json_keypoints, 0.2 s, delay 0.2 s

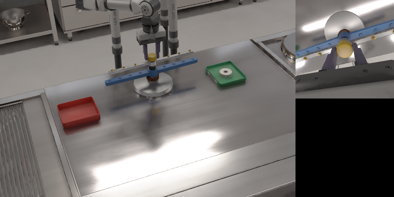R 705 -35 151, 0 -1 -100, 16 -99 0, 39. Camera 2325 -223 1152, -80 8 -60, 13 99 -4
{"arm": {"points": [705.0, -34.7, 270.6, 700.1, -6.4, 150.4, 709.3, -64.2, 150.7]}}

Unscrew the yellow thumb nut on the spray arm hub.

{"arm": {"points": [705.0, -34.6, 273.5, 683.7, -25.0, 153.6, 724.2, -46.6, 153.5]}}
